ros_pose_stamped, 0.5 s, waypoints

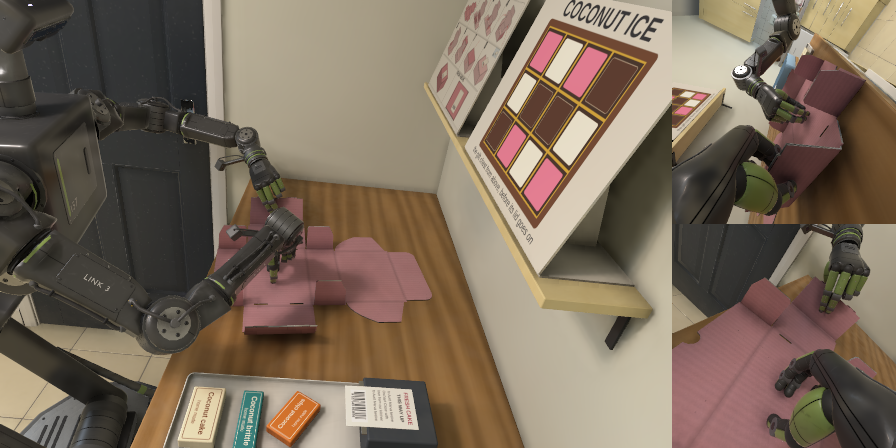R 477 50 17, 0 0 -100, -1 100 0, 28, tips 16 24 124, 24 68 124, 6 67 125, -10 42 60, -22 40 54. L 481 266 71, 47 -30 -83, 1 94 -33, 0, tips 15 -37 124, 23 -50 125, 7 -50 125, -9 -40 63, -21 -39 56. Base. Camera 445 -849 706, 16 84 -51, 99 -13 10
right_pose: {position: {x: 0.4768, y: 0.0501, z: 0.0167}, orientation: {x: -0.003, y: 1.000, z: -0.002, w: 0.002}}
right_gripper: {position: 0.0284}
right_thumb: {thumb_x: 0.0156, thumb_y: 0.0242, thumb_z: 0.1236}
right_index: {index_x: 0.0238, index_y: 0.0678, index_z: 0.1243}
right_middle: {middle_x: 0.0061, middle_y: 0.0675, middle_z: 0.1246}
right_ring: {ring_x: -0.0096, ring_y: 0.0417, ring_z: 0.0597}
right_little: {little_x: -0.0217, little_y: 0.0403, little_z: 0.0541}
left_pose: {position: {x: 0.4807, y: 0.2661, z: 0.0712}, orientation: {x: -0.034, y: 0.956, z: -0.163, w: 0.240}}
left_gripper: {position: 0.0000}
left_thumb: {thumb_x: 0.0153, thumb_y: -0.0371, thumb_z: 0.1236}
left_index: {index_x: 0.0228, index_y: -0.0501, index_z: 0.1246}
left_middle: {middle_x: 0.0071, middle_y: -0.0499, middle_z: 0.1250}
left_ring: {ring_x: -0.0095, ring_y: -0.0401, ring_z: 0.0629}
left_little: {little_x: -0.0213, little_y: -0.0392, little_z: 0.0564}
base: {forward: 0.0000, left: 0.0000, turn_left: 0.000}

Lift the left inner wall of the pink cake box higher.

right_pose: {position: {x: 0.4758, y: 0.0492, z: 0.0036}, orientation: {x: -0.002, y: 1.000, z: 0.002, w: -0.001}}
right_gripper: {position: 0.0259}
right_thumb: {thumb_x: 0.0156, thumb_y: 0.0271, thumb_z: 0.1236}
right_index: {index_x: 0.0238, index_y: 0.0678, index_z: 0.1253}
right_middle: {middle_x: 0.0061, middle_y: 0.0677, middle_z: 0.1243}
right_ring: {ring_x: -0.0096, ring_y: 0.0417, ring_z: 0.0607}
right_little: {little_x: -0.0207, little_y: 0.0398, little_z: 0.0547}
left_pose: {position: {x: 0.4819, y: 0.2176, z: 0.1130}, orientation: {x: 0.024, y: 0.967, z: 0.076, w: 0.242}}
left_thumb: {thumb_x: 0.0172, thumb_y: -0.0560, thumb_z: 0.1161}
left_index: {index_x: 0.0207, index_y: -0.0418, index_z: 0.1211}
left_middle: {middle_x: 0.0050, middle_y: -0.0386, middle_z: 0.1189}
left_ring: {ring_x: -0.0096, ring_y: -0.0402, ring_z: 0.0583}
left_little: {little_x: -0.0208, little_y: -0.0401, little_z: 0.0526}
base: {forward: 0.0001, left: 0.0000, turn_left: 0.000}
